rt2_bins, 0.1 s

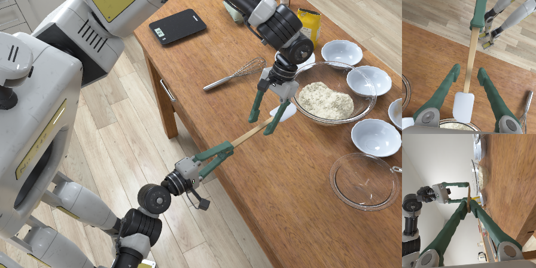R 509 225 181, 55 83 -6, -3 -5 -100, 6. L 581 332 186, -23 -36 -90, -84 55 -1, 47. Camera 716 -377 1087, -26 55 -79, 95 31 -9

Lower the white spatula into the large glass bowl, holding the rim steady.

0 128 128 128 128 128 128 255 128 128 128 128 128 128 141
